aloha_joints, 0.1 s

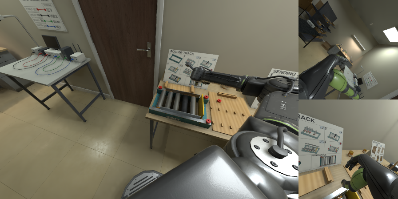R joints 80 79 -94 94 32 -83 121, 460 -623 176, 27 -26 -93, -2 -96 27, 38, tips 15 20 124, 24 73 125, 6 73 126, -10 41 66, -21 40 59. L joints -7 105 59 143 48 -97 164, 382 340 622, 99 -15 3, -15 -99 -2, 96, tips 15 12 123, 21 -106 124, 4 -106 125, -13 -107 122, -28 -104 102. Torso joints 455. Base. Head -26 47. Camera 93 -36 624, 61 -30 -73, -43 -90 0
[-0.121, 1.824, 1.028, 2.490, 0.830, -1.688, 2.871, 1.00, 0.015, 0.012, 0.123, 0.021, -0.106, 0.124, 0.004, -0.106, 0.125, -0.013, -0.107, 0.122, -0.028, -0.104, 0.102, 1.389, 1.385, -1.643, 1.648, 0.550, -1.447, 2.117, 0.40, 0.015, 0.020, 0.124, 0.024, 0.073, 0.125, 0.006, 0.073, 0.126, -0.010, 0.041, 0.066, -0.021, 0.040, 0.059, 0.455, 0.000, 0.000, 0.000, -0.449, 0.819]

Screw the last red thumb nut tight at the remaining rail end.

[-0.123, 1.823, 1.026, 2.489, 0.828, -1.687, 2.870, 1.00, 0.015, 0.012, 0.123, 0.021, -0.106, 0.124, 0.004, -0.106, 0.125, -0.013, -0.107, 0.122, -0.028, -0.104, 0.102, 1.388, 1.384, -1.643, 1.647, 0.550, -1.447, 2.117, 0.40, 0.015, 0.020, 0.125, 0.024, 0.074, 0.125, 0.006, 0.073, 0.126, -0.010, 0.041, 0.066, -0.021, 0.040, 0.059, 0.455, -0.038, -0.037, -0.003, -0.449, 0.819]
